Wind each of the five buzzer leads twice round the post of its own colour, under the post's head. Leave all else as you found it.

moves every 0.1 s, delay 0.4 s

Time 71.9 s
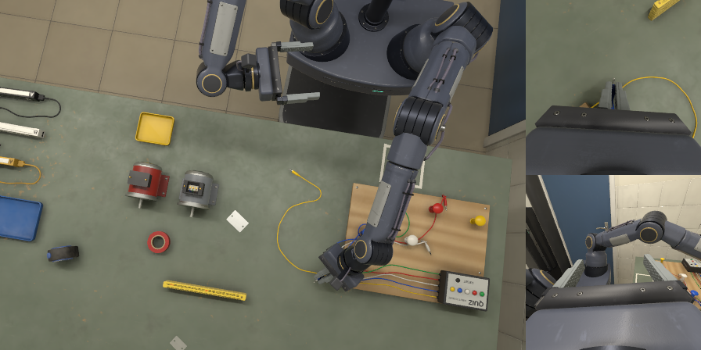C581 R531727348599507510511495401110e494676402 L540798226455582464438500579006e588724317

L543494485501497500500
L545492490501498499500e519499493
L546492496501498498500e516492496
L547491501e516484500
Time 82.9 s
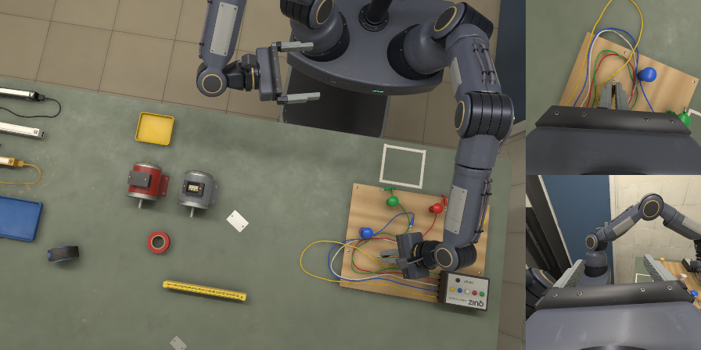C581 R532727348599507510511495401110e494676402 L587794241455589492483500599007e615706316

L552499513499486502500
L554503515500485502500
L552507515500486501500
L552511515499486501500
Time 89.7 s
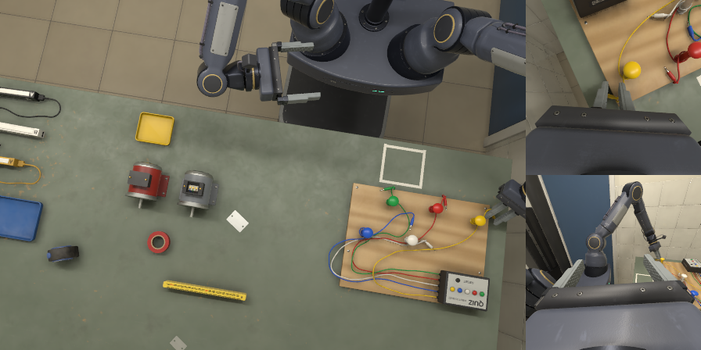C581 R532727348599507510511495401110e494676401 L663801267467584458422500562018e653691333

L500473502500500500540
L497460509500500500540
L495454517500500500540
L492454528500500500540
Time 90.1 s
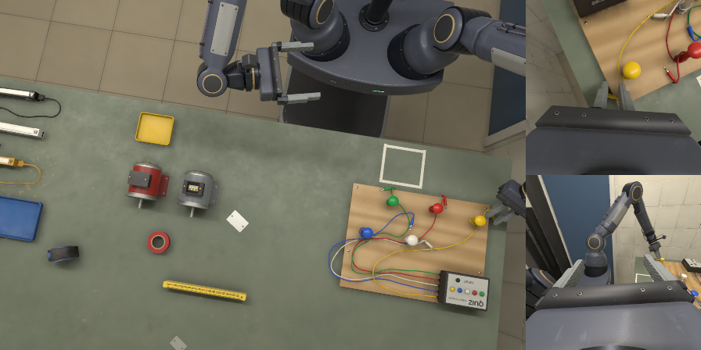C581 R532727348599507510511496401110e494676401 L663800267467584458422500562018e652690334

L490461535500500500533
L491471532
L493480523
L496490512
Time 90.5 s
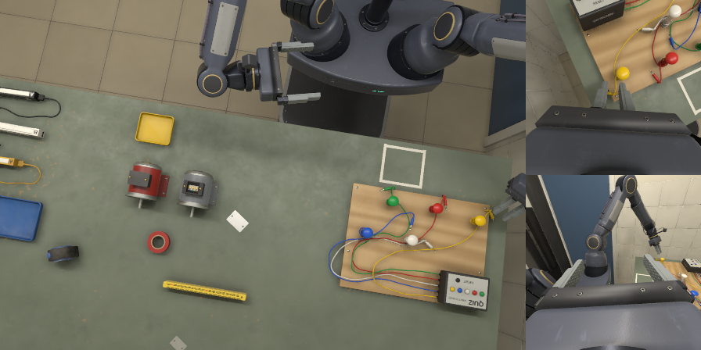C581 R532727348599507510511495401110e494676401 L662785271467584458422500562027e650682344

L499496505
hold
hold
hold
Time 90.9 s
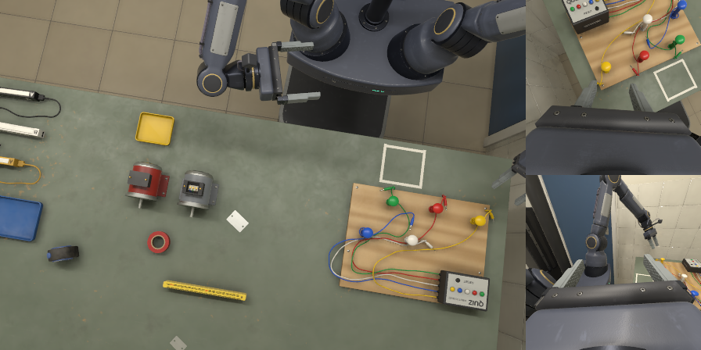C581 R532727348599507510511495401110e494676401 L658772283467584457422501562060e651674364

hold
hold
hold
hold
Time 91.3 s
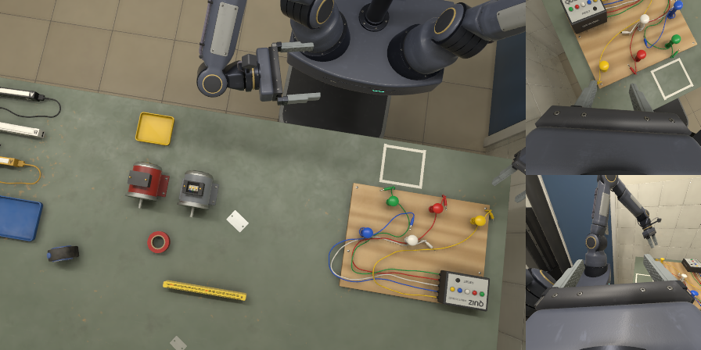C581 R532727348599507510511496401110e494676401 L658771284467584458422500562060e652674365

hold
hold
hold
hold
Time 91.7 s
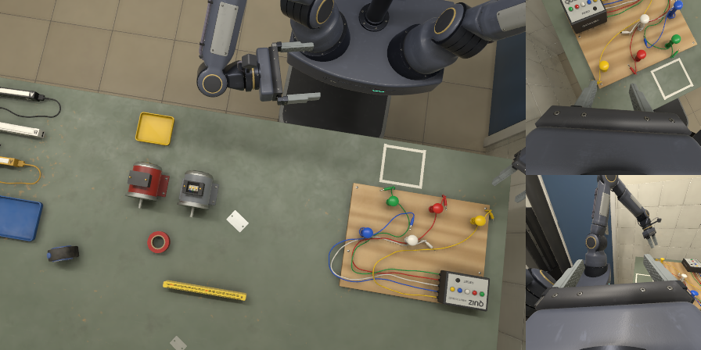C581 R532727348599507510511495401110e494676401 L658771284467584458422500562060e652674365

hold
hold
hold
hold
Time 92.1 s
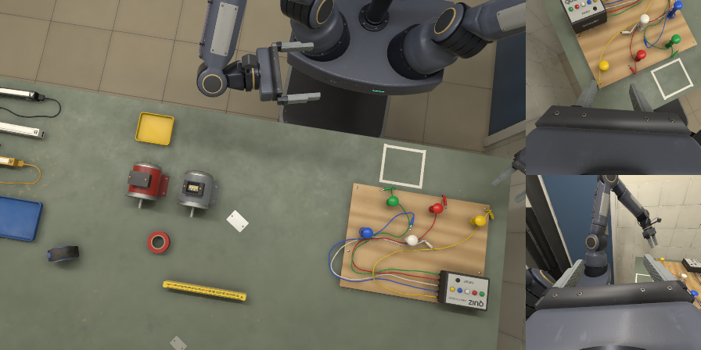C581 R532727348599507510511495401110e494676401 L658771284467584458422500562060e652674365

done
